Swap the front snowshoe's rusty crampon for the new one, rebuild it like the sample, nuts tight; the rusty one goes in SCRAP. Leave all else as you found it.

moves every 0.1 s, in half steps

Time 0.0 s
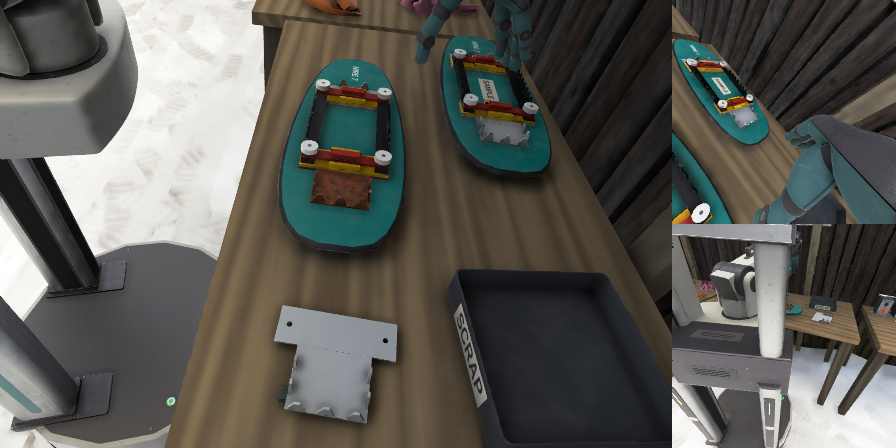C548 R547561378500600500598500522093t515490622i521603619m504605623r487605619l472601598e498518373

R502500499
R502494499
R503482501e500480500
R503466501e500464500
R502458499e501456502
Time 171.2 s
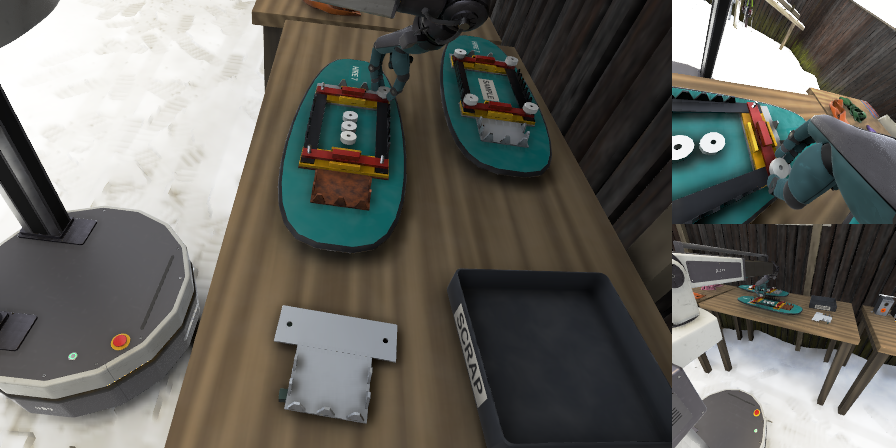C548 R534607433500600500445500584024t516527622i524565622m507567623r492528565l483531557e528553414

R500494498500554500500t499498500i500504501m500504500
R500498498500584500500t500497500i500502500
R498500500500604500500t500498500i499500500
R498498500500610498500i500501500m500501500r500501504l500500502
R500498498500612498500i500502500r500501506l500500509
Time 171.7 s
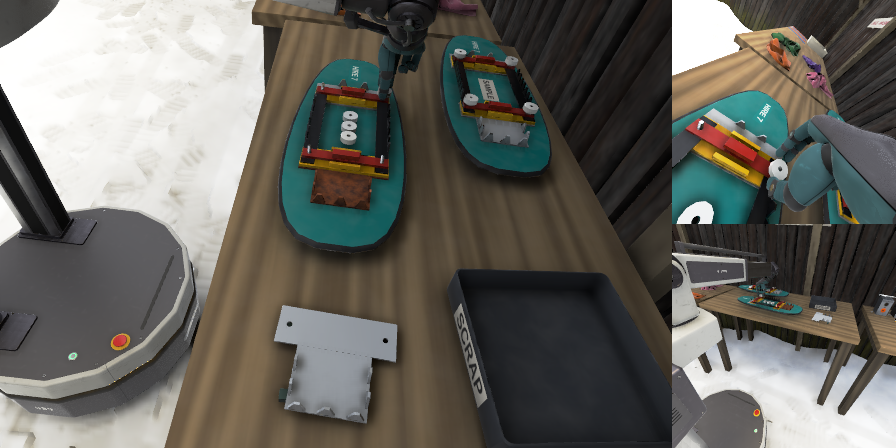C548 R534606433499600499529501596030t516525622i523568623m507571623r492529567l483531558e508552408

R500500498500612498500i501503500r500500506l500499508
R500502500500612498500i500502500r500502508l500501506
R500500500500612498500l500501503
R500500500500610498500t499500500r499502505l500501502
R502500500497606497500l500501505
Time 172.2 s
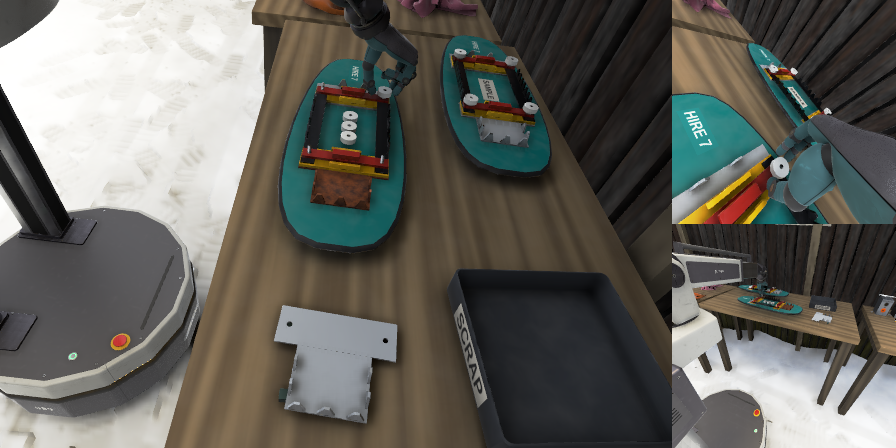C548 R534607433498600501598502522031t515524622i523571623m507571623r491531577l483532566e485552421

R502498500497602497500
R502498500498604499500
R504498499498606499500
R504498499498610499500
R503498497496612501500
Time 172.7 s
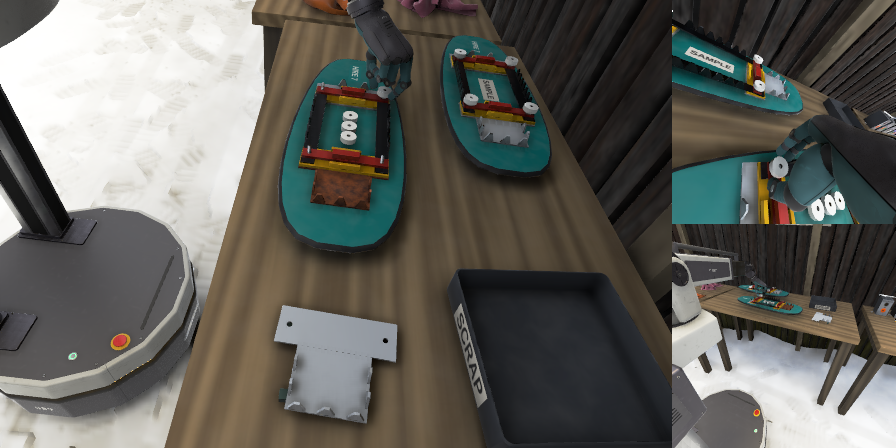C548 R534607434500600502578501437031t515524622i523571623m507571623r491531579l482532569e486552443

R503498497496612501500
R503500497498612500500
R501500498499612502500l500500501
R501502498499612502500
R502506500499612502500
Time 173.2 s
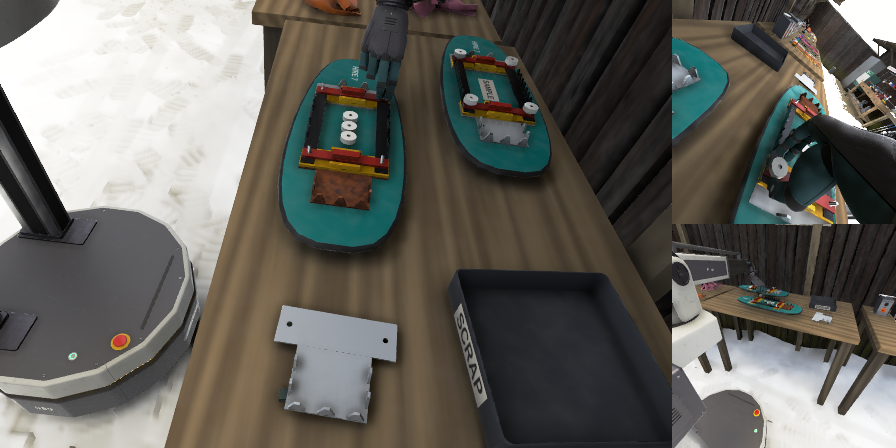C548 R534607433501600501483501401031t515524622i523571623m507571623r491531579l482532570e510553455

R501506498499602504500
R501502496499560504500
hold
R500500498500504502500
hold
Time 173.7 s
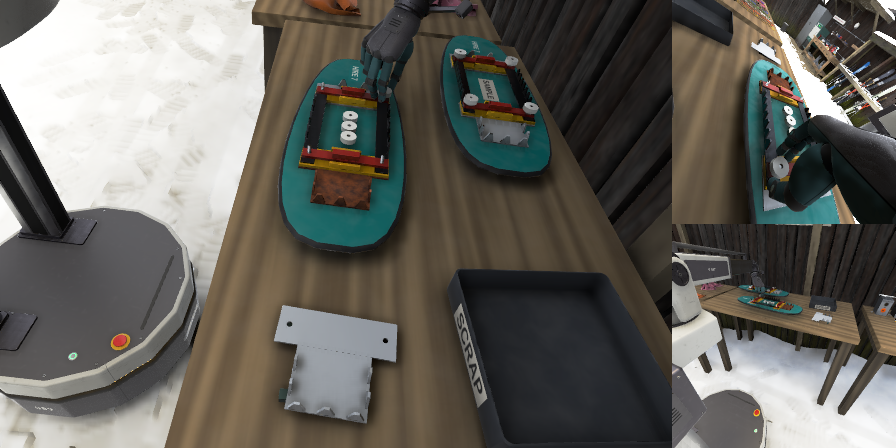C548 R534608433500600500439500421031t515524622i523571623m507571623r491531579l482532570e524554453

hold
Rt500503500m500498500
Rt500505500i500497500m500495500
Rt500505500m500495500
Rt500505500m500495500
Rt500500499i500497501m500495500
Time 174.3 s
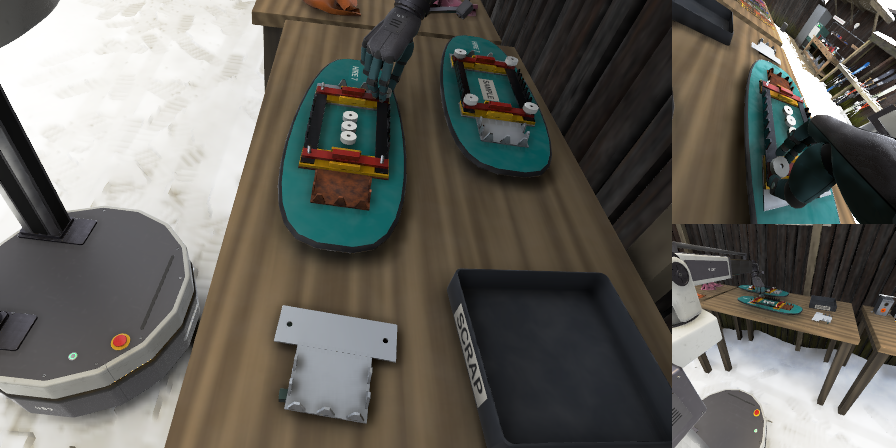C548 R534608433500600500439500421024t515528622i523568623m507566623r491531579l482532570e524554453

Rm500499500
Ri500496500
Ri500493499
Ri500493499
Rt501504499i500497499m500496498r500500499
Rt501511498i499495499m499494498r501499496l501500498
Rt502515495i499493498m499492497l501499496
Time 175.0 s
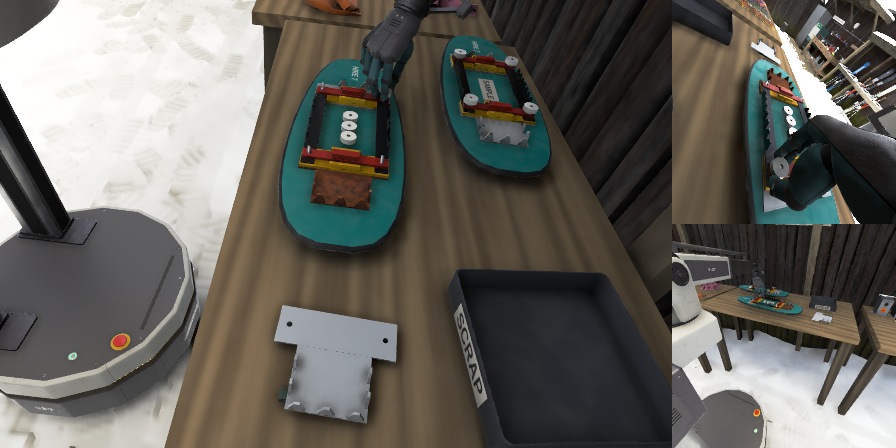C548 R534608433500600500439500421022t515528622i524564623m507564623r491531578l482532569e524554453

R502498500500494500500t502514496i499492498r500499496
R502500500500472500500t501509498i499494499m500495499r500499496l501499496
R501500498500446500500t501508498r500499496l501500496
R501500498502418500500t501509497i498492498m500494498r500499496l501500496
R501500498502398500500t501508498i499493499m500495498r500499496l501500496
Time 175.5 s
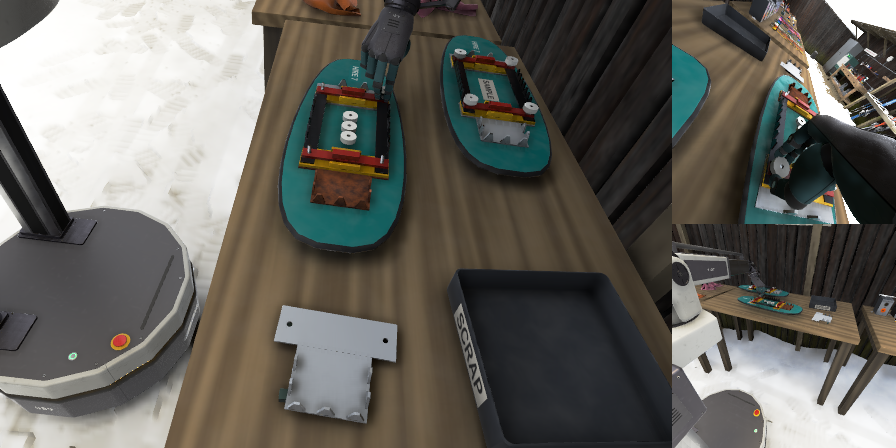C548 R534608433500600500465500406021t515529622i524564623m506564623r492530573l483531563e514554455

R500500500500392498500t501510497i499493499m500494498r500499496l501500496
R500500502500390498500t501512496i499493498r500499496l500500497
R500500502500390500500t501514496i499492498m500494498r500499496l500500498
R498500500502390500500r500500496l500500498
R498500500503390497500m500493497
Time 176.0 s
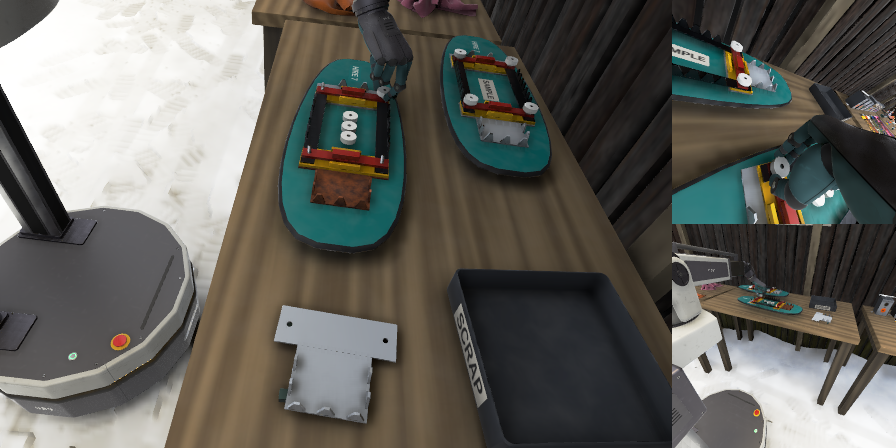C548 R534608433498600500571501429020t515529621i524564623m506564623r492528567l484531557e489553446

R498500500501390498500t502512496i499491498r500500497
R498500500502394500500
R500500500504398499500
R500500500504398499500
R498500500504396501500
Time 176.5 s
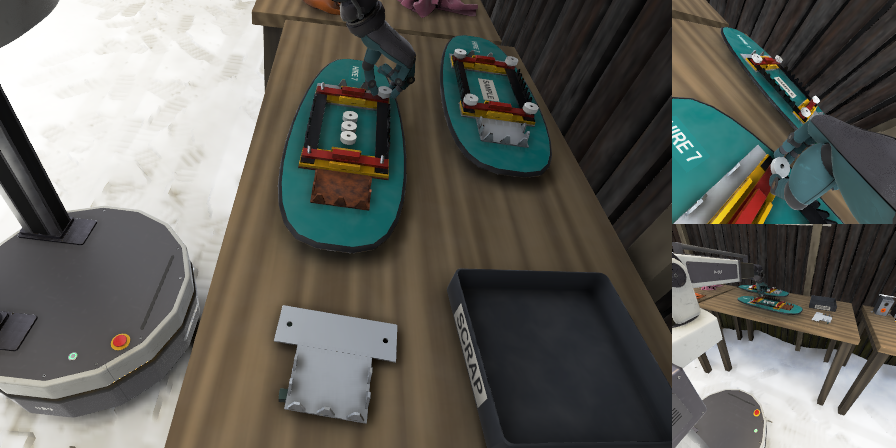C548 R534608433500600499598501522020t515529621i524564623m506564623r492528565l484531556e483553424

R498500499502394501500
R500500498502390500500
R500498500502388501500
R500498498502390501500
R500500498502390501500
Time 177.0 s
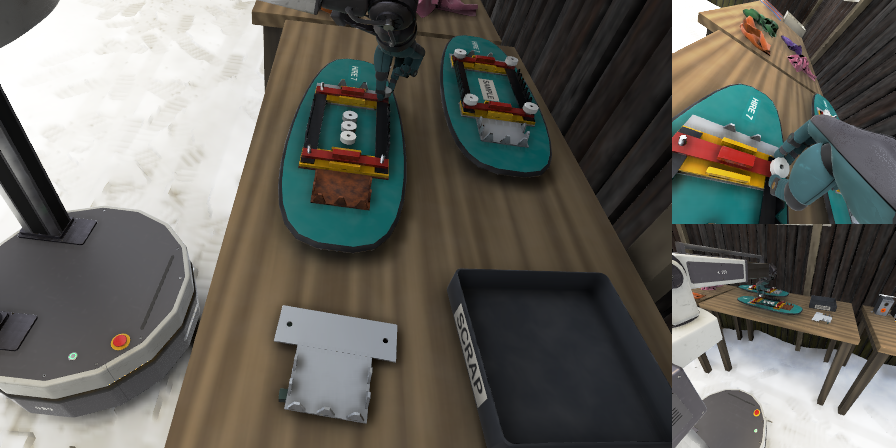C548 R534608433500600499531500595020t515528621i524563623m506564623r492528565l484531556e504553408

R499500496500390502500
R501498496500390502500
R501498498500392502500
R501498498500428502500
R500498498499474502500
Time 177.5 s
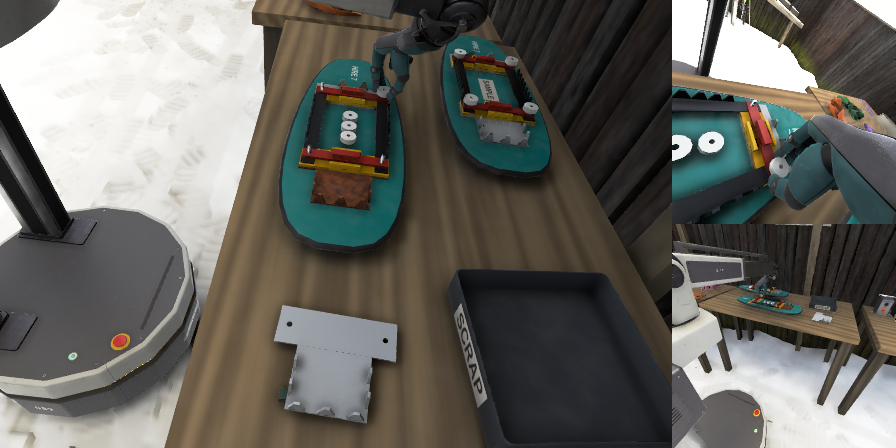C548 R534608433500600501441499581020t516528621i524564623m506563622r492528565l484531556e529554414

R499498496
Rm500495498r500501498
R499498496500500500500t500511497i498493499m500496499
Rt500505499i499497499m500498499r500500499
R500498498500502500500t500499500i501500500m500499500r500499500
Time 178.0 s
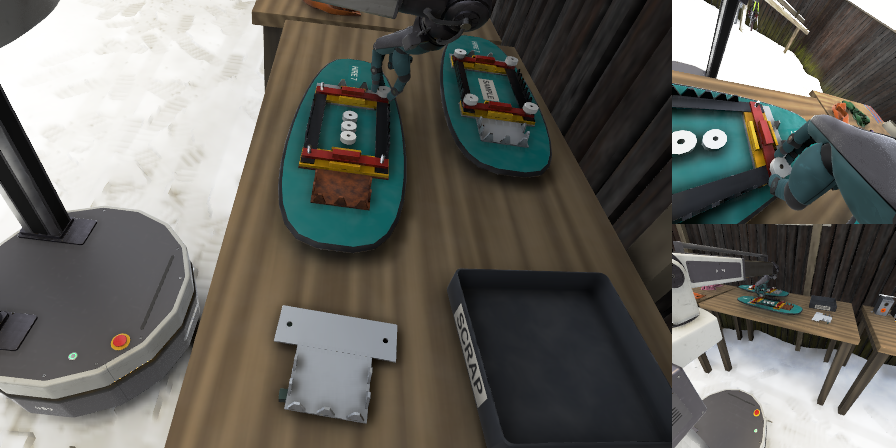C548 R534608433500600500439500579021t515528621i524564623m506564623r492529565l484531556e529554414

Ri501500500m500500499
R500496498500504500500t501499500i500501500m500501500
R500494498500518500500i500501500
R500492498500536500500t500498500i500503500m500502500
R498496499500566500500t500497500i500504500m500504500
